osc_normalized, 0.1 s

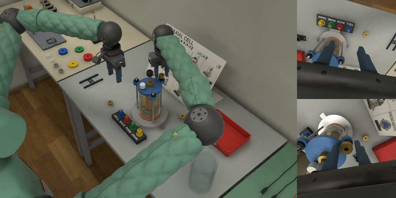R 826 114 231, -1 0 -100, 91 -41 0, 37. L 622 184 294, 0 0 -100, 5 100 0, 53. Base. Camera 82 -666 1151, 46 54 -71, 76 -65 -1

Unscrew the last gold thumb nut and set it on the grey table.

[0.004, -0.001, 0.000, -0.001, -0.001, -0.298, 0.33, 0.000, 0.000, 0.000, 0.000, 0.000, 0.000, 0.04, 0.000, 0.000, 0.000]
